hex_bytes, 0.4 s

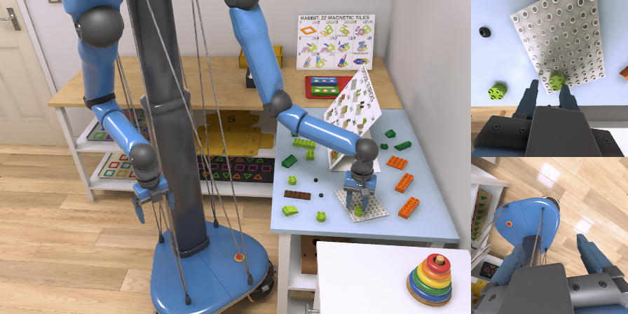R -298 892 907, 0 100 0, -83 0 -55, 94. L 357 945 958, 0 100 -1, 95 -1 -31, 39. Base. Camera 1756, -3 60 80, 100 5 0

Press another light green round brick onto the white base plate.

80080080080080080000067C4B97B380C809A8C76A800800800
